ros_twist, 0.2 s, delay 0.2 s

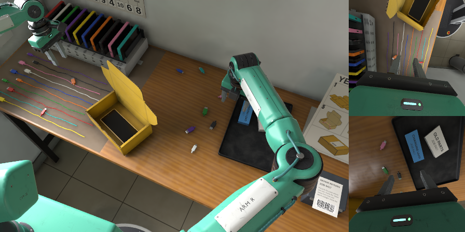R 722 -288 126, -2 0 -100, -20 -98 0, 74. L 635 362 242, -8 -15 -99, -99 15 6, 35. Base. Camera 94 -314 1044, 47 20 -86, 34 -94 -4

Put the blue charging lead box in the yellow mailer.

right_twist: {linear: {x: 0.021, y: -0.099, z: -0.089}, angular: {x: -0.01, y: 0.03, z: 0.16}}
right_gripper: {position: 0.074}
left_twist: {linear: {x: 0.000, y: 0.000, z: 0.000}, angular: {x: 0.00, y: 0.00, z: 0.00}}
left_gripper: {position: 0.035}
cmd_vel: {linear: {x: 0.000, y: 0.000}, angular: {z: 0.00}}
